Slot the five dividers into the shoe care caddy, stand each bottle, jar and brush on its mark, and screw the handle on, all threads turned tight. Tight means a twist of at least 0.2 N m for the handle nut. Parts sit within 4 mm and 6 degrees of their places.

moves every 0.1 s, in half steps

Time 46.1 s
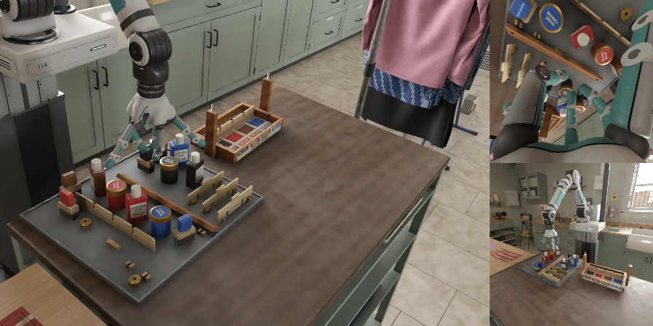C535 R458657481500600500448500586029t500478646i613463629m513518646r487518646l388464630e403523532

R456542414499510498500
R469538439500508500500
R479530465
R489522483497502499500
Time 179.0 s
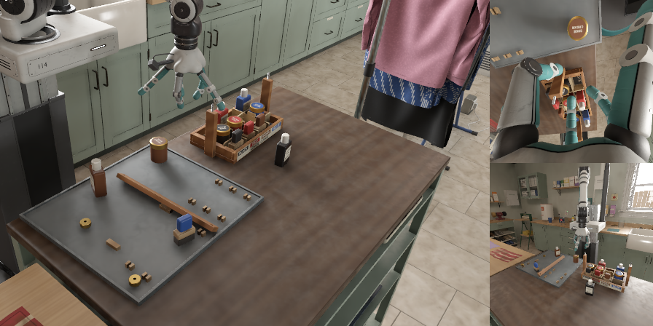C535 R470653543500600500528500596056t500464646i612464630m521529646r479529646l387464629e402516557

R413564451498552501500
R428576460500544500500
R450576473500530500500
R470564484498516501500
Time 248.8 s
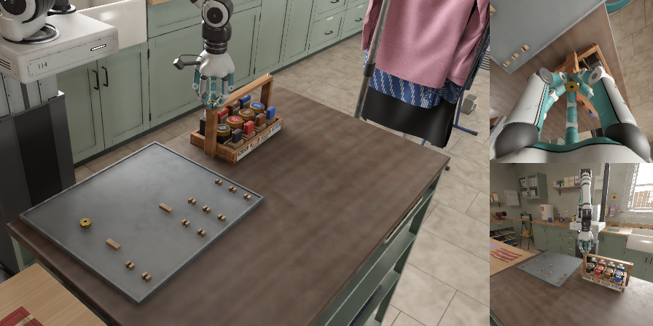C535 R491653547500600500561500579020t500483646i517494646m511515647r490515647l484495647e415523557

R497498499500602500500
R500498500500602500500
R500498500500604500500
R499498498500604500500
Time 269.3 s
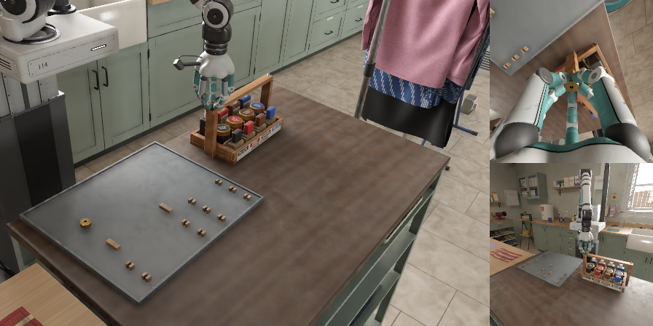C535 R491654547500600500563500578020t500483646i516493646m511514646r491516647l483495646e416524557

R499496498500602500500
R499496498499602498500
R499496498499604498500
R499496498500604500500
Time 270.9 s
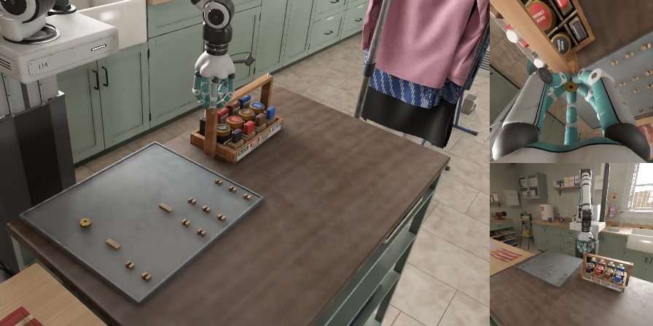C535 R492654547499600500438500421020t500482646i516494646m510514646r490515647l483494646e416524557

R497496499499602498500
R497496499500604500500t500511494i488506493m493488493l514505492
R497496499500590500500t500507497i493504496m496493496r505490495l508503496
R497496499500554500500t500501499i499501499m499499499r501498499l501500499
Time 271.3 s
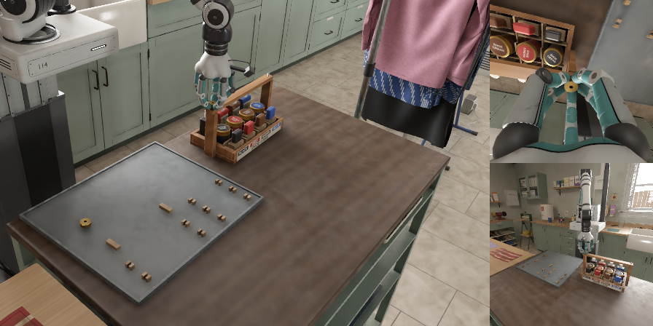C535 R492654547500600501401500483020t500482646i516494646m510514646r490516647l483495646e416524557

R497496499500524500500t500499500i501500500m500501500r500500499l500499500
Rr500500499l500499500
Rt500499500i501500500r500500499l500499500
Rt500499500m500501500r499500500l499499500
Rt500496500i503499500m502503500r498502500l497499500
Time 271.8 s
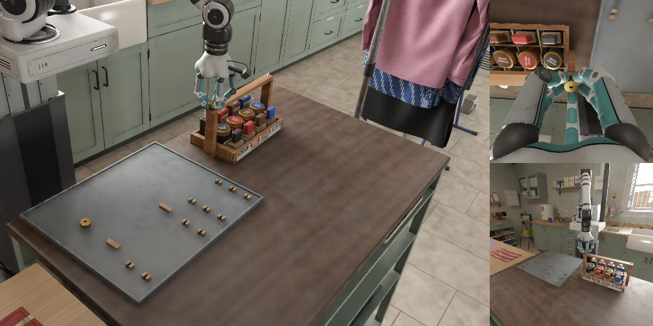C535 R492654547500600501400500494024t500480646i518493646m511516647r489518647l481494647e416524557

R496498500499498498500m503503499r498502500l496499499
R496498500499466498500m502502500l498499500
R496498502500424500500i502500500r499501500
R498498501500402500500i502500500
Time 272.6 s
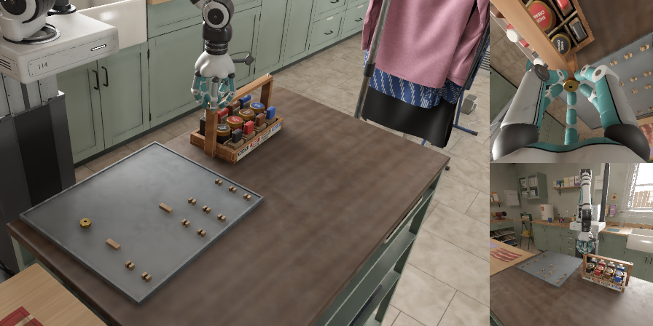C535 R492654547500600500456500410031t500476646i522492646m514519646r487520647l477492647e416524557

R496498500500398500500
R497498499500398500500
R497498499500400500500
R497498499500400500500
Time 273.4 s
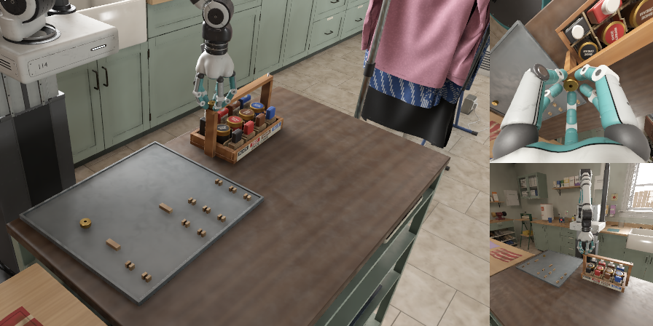C535 R492654547500600500588500453032t500476646i522492646m514519646r487520647l477492647e416524557

R497498499500398500500
R497498499500398500500
R497498499500398500500
R497496499500398500500
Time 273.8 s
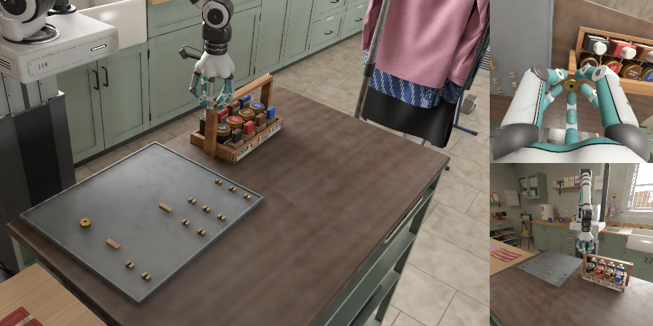C535 R492654547500600500596500528032t500476646i522492646m514519646r487520647l477492647e416524557

R497496499500398500500
R496498500500398500500
R496498500500398500500
R498498501500398500500
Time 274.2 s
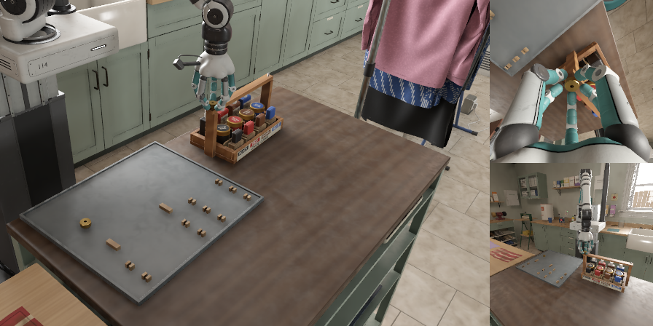C535 R491654547500600500549500587032t500476646i522492646m514519646r487520647l477492647e415523557

R498498501500398500500
R496498500500398500500r500499499
R496498500499400498500t500504500i497501500m498497500r502496499l504501500
R497498499499400498500t500505500i496502500m497496500r503495500l505502500
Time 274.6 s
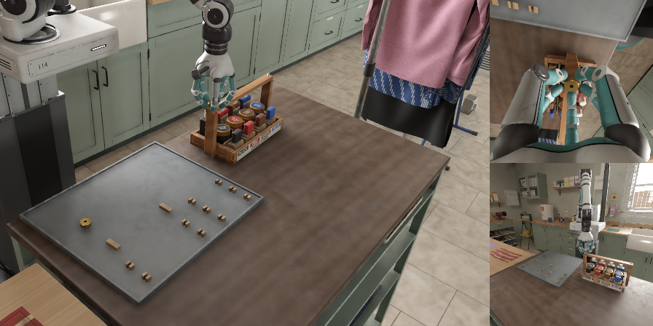C535 R492654547500600500474500597030t500477647i522492646m514518646r487519646l478492647e415523557

R497498499500424500500t500505500l505502500
R497500499500470500500t500505500i496502500m497496500r503496500l505502500
R497500499500522500500t500505500i496501500m499500500r500499500l505502500
R497500499500570500500t500501500i499500500m499499499r501498499l502501499
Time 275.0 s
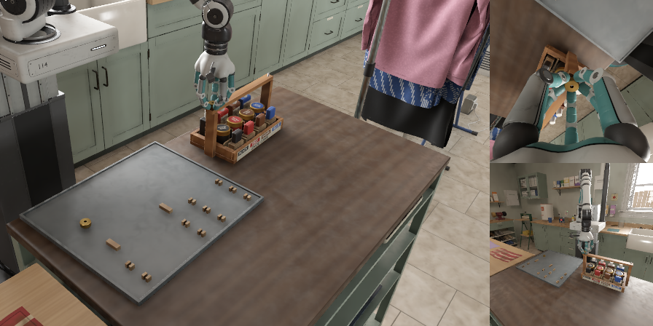C535 R492654547500600500451500587022t500482647i519494647m512516647r489516647l482494648e416524557

R497500499500596500500t500505497i492503496m494493495r506492495l509502495
R496500502500602500500t500510494i485505491m489486491r510486491l516504491
R496498502500602500500t500513492i481507487m486483487r513482487l520505487
R497498499500602500500i481507488m486484488r512483488l519506488
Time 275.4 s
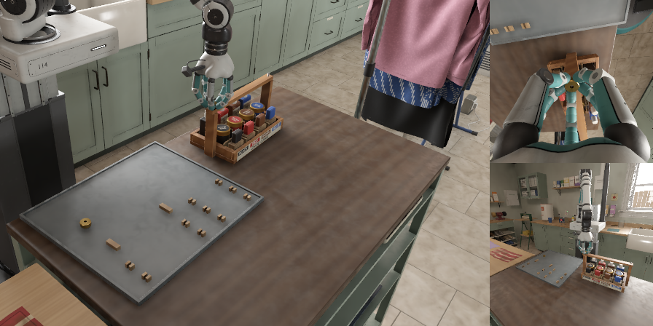C535 R492654547500600500523500597019t500483646i517494646m512514646r490514646l484494646e416524557

R497496499500602500500i482507489m486485489
R498496501499602498500i482506489
R498496501499602498500m486486489
R498496501500604500500
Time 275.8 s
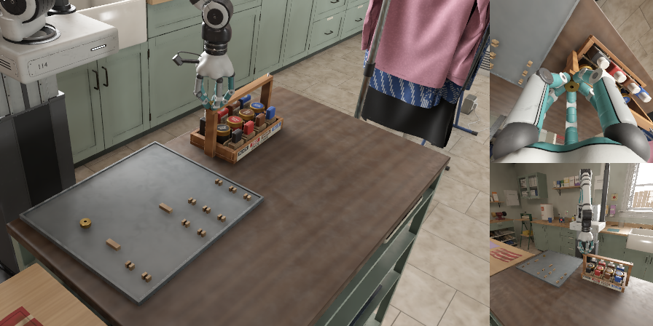C535 R491654547500600499584500554019t500483646i517494646m512514646r490514646l484494646e416524557

R497496499500604500500
R497496499500602500500
R499496498500602500500
R499496498500602500500
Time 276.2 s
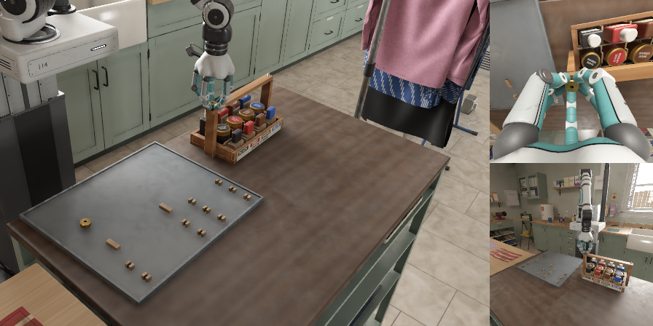C535 R491654547499600500598501479019t500483646i517494646m512514646r490514646l484494646e416524557

R499496498499602498500
R499496498499602498500
R499496498499602498500i482507489m485487489r511485489l518508489
R499496498500602500500
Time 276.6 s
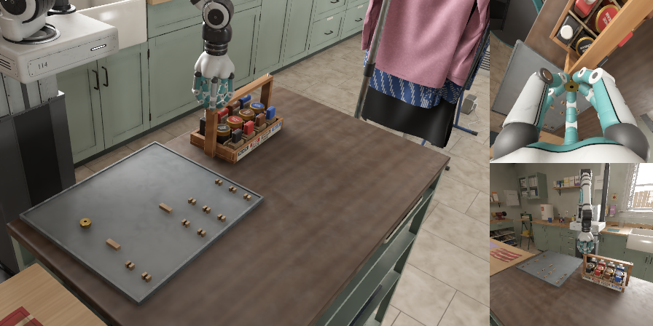C535 R491654547499600500555500417019t500483646i517494646m512514646r490514646l484494646e416524557

R499496498500604500500
R499496498499604498500
R499496498499596498500i483509489m483488489r510483489l518505489
R499496498499582498500i484510489m481489489r508482489l519503489
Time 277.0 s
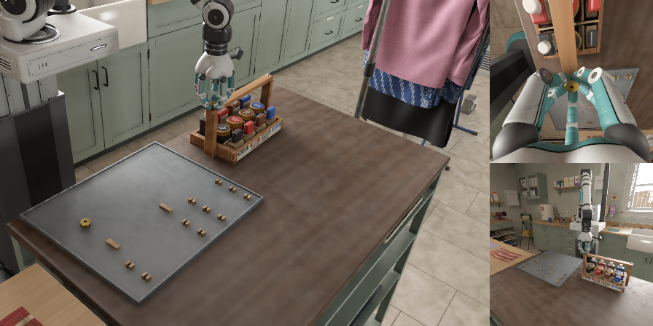C535 R491654547499600500484500401020t500483646i516492646m514512646r493516646l483497646e416524557

R498496496499574498500i485511489m480490489l519500489
R497496497500570500500i488513491m480492490r505480489l521497489
R497496499500554500500t500514492i489515491m483491490r503479489l522495488
R497496499500526500500i490517491r502478489l522493488
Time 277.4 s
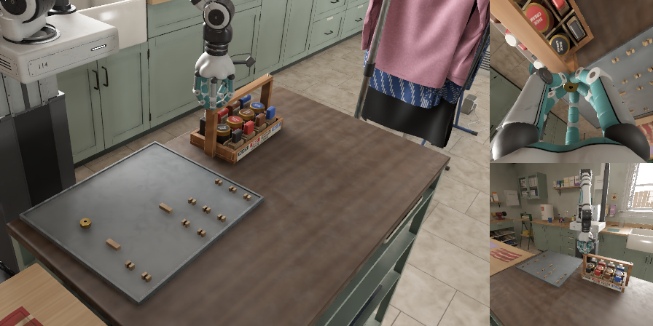C535 R492654547499600500439500421018t500483646i513490645m511513646r495517646l482500646e416524557

Ri490518491r501477489l523492488
Ri490519491r500477489l523491488
Ri491519491r499476488
Rt500507497i494508496m492495496r502488495l512499495
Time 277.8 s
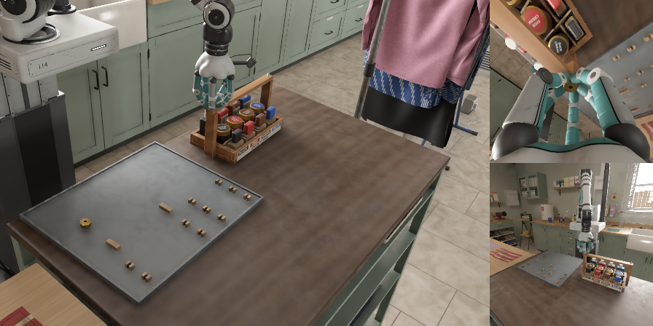C535 R492654547499600500438500422018t500483646i514492645m510513646r494517646l482496646e416524557

R496494500t500501500i499499500m500499500r501500500l500502500
R496494500499504498500t500499500i500499500m501500500r500501500l500502500
Rm500500499l500501499
Rt500500499i500500499m500501499r499500499l500500499
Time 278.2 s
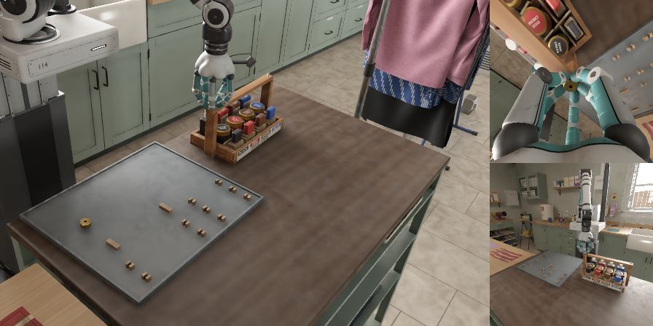C535 R492654547500600500437500423022t500481647i515490646m512514646r494519647l480497647e416524557

Rt500499499i501500499l499500499
Rt500495499i505499499m503504499r496503499l496499499
Rt500494499i508501500m503505500r493504500l495497499
Rt500496500i507502501m502505501r493502500l497496500
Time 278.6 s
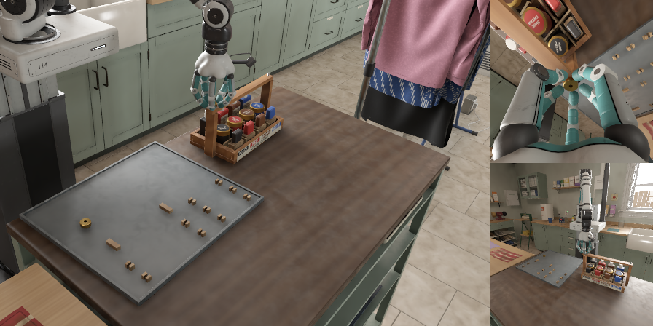C535 R491654547500600500436500423031t500476646i521490645m514518645r489521646l476495646e415524557

Rt500499501i504502502r495500501
Rt500500501i501502501l500498501
Ri500501501
Ri500501500
hold
R497494499t500501500i499501500r500499500l501500500
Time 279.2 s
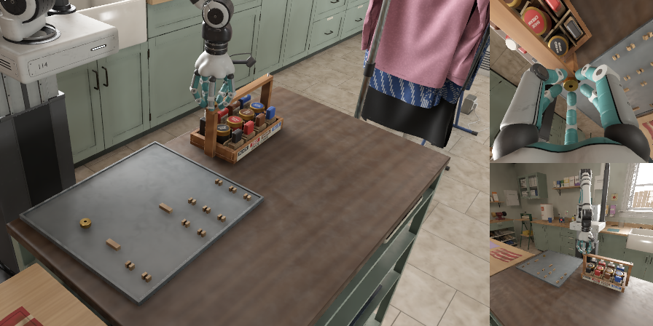C535 R492654547500600500436500423034t500475647i523492646m514520646r486521647l476493647e416524557

R497482497500498500500i500501500
R493468492500494500500i500500501
R478462477502480499500i500499500
R460466456502462499500
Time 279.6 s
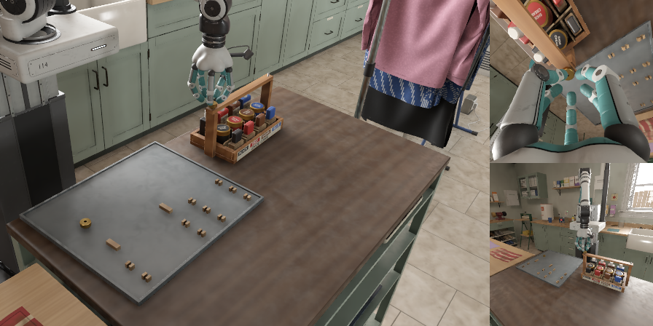C535 R489648543500600501445500416033t500476647i523492647m514520646r486520647l477493647e412521556

R444480432500442500500
R434494417498428501500
R429508410500424500500i500501500
R427518411500424500500
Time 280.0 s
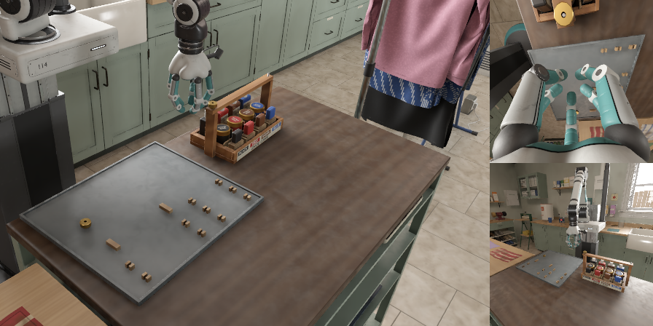C535 R475648525500600501495501400033t500476647i523492647m514520646r486520647l477493647e403517551

R428524413498424501500
R429528415498422501500
R429532415498422501500
R430534414498424501500
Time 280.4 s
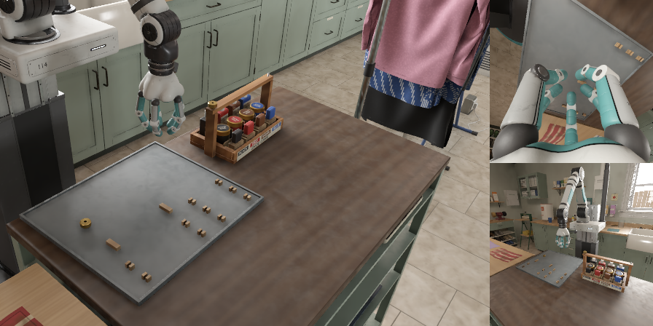C535 R460654506500600500551500414033t500476647i523493647m514520646r486520647l477493647e400518544

R430536414498426501500
R430540414498426501500
R430544412498424501500
R430548412498424501500
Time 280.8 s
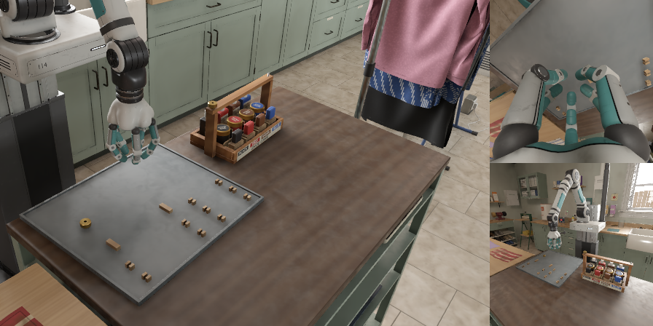C535 R445664487500600500589500455033t500476647i523493647m514520646r486520647l477493647e400521533

R430550414498424501500
R431554416498424501500
R431560416498426501500
R439560423498434501500
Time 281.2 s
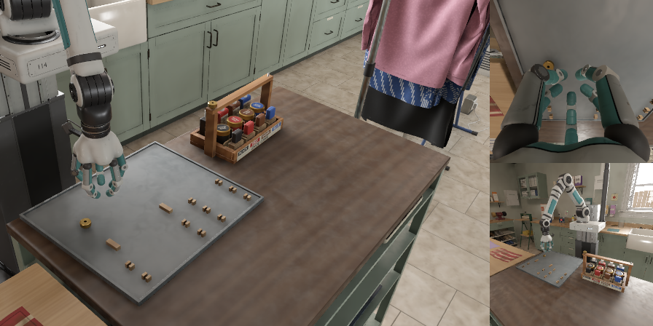C535 R431676468500600500600500509033t500476647i523493647m514520646r486520647l477493647e399528518

R451554438498446501500
R466546458498462501500
R479534476498478501500
R489524489498488501500
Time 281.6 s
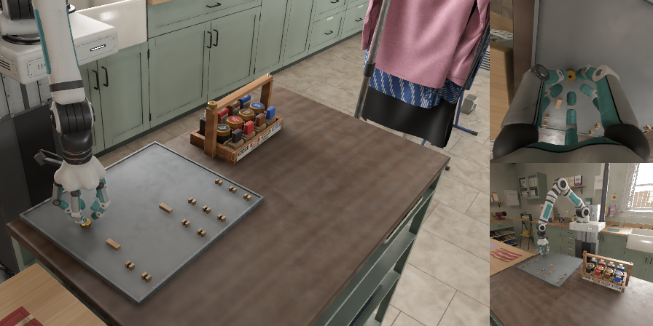C535 R425686460500600500594500533033t500476647i523493647m514520646r486520647l477493647e398536507

R496514495
R497508499
hold
hold
hold
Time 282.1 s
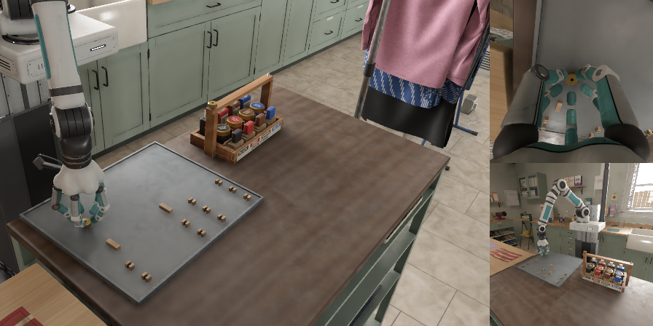C535 R424688459500600500594500534033t500476647i523493647m514520646r486520647l477493647e398538506

hold
R501498502
R502498504
hold
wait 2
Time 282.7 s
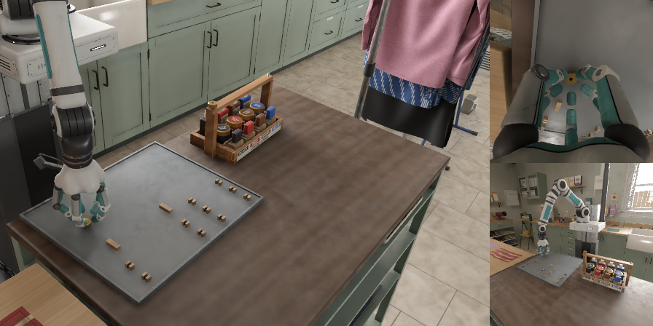C535 R425688460500600499594501534033t500476647i523493647m514520646r486520647l477493647e399538506

R498508501
R497516499502500499500
R496522500
R496524502t500502500i498500500m499499500r501499500l502500500
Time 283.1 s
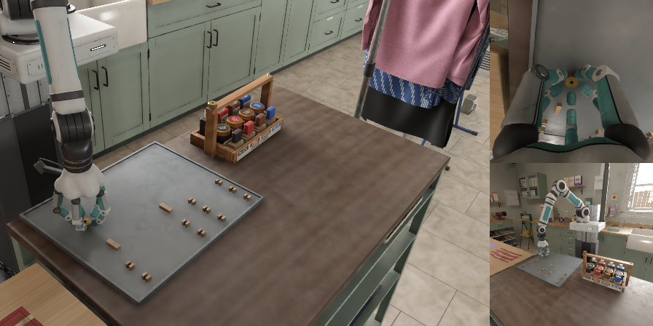C535 R424691459500600500594500534033t500476647i523493647m514520646r486520647l477493647e399540504

R499518503t500505500i495501500m498497500r503496500l505501500
Rt500505500
R500500500t500505500i495502500m497496500r503496500l505502500
Rt500505500i495502500m497496500r503496500l505502500
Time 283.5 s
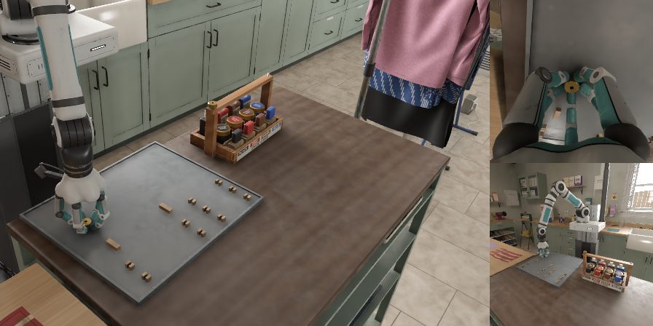C535 R424693459500600500594500534024t500481647i519494647m512517646r488517647l481494647e400542503

Rt500500499i495502500m499498500r500499500l505502500
Rt500502499i498501499r501498499l502501499
R498498501t500506497i493502496m496494496r505493496l507502496
R499484503499498498500t500510495i487504492m492489492r508488492l512504492
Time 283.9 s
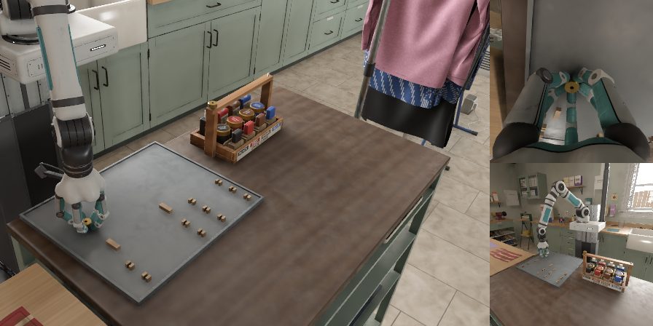C535 R424693459500600500594500534022t500482647i517494647m511516647r489516647l483495647e400542503

R503462507499496498500t500512494i484505491m490486491r510486491l516505491
R515434526500488500500m491487492l515505491
R532416547501476502500i485505491
R549414567500464500500l514505492
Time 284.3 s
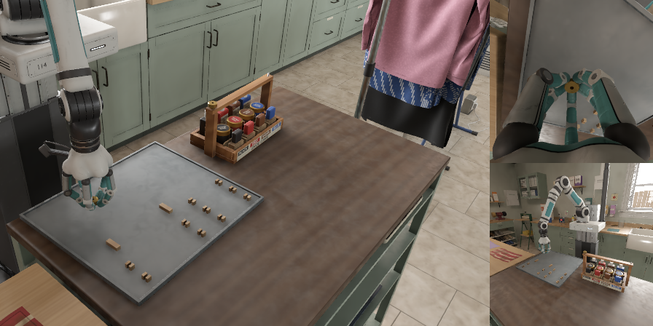C535 R430678466500600500589500546020t500483646i517495647m511516646r490515646l484494646e398532512

R559422582500456500500m492487492
R565434592502450499500
R570442597502448499500
R572448598502448499500
